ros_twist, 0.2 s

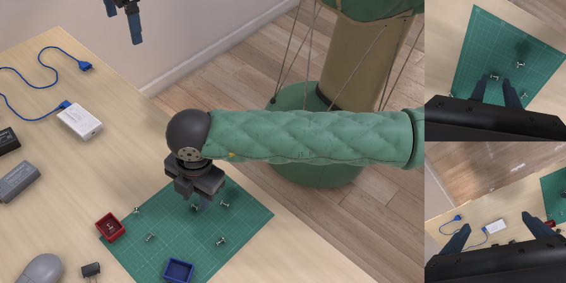R 836 6 257, 0 0 -100, 0 100 0, 110. L 878 342 39, 0 0 -100, -36 93 0, 33. Camera 1084 702 744, -35 -52 -78, -82 57 0

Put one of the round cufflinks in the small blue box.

right_twist: {linear: {x: 0.000, y: 0.000, z: 0.000}, angular: {x: 0.00, y: 0.00, z: 0.00}}
right_gripper: {position: 0.110}
left_twist: {linear: {x: 0.004, y: 0.005, z: -0.061}, angular: {x: 0.00, y: 0.01, z: 0.07}}
left_gripper: {position: 0.033}
